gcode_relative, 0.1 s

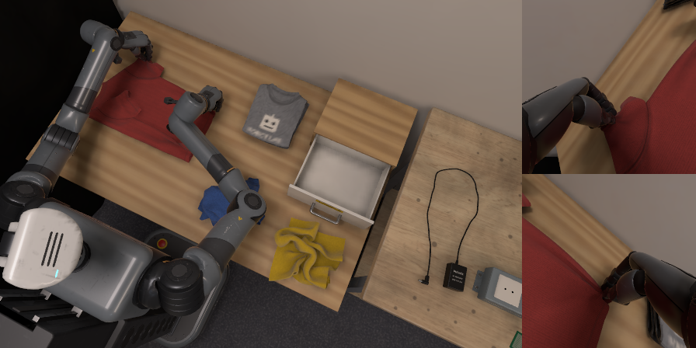R 640 45 32, 0 1 -100, 100 0 0, 0, tips 15 42 124, 24 51 125, 6 52 125, -13 48 121. L 709 344 54, 0 1 -100, -90 43 0, 0, tips 16 -42 124, 24 -53 125, 6 -53 126, -13 -48 121. Base. Camera 155 -387 1196, 27 13 -95, 43 -90 0

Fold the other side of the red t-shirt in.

T1 G91 G1 X-2.4 Y-0.3 Z3.7 A0.2 B-0.8 C0.0 S0.0
T2 G91 G1 X-6.1 Y-0.3 Z7.6 A-0.7 B-0.8 C1.4 S0.0
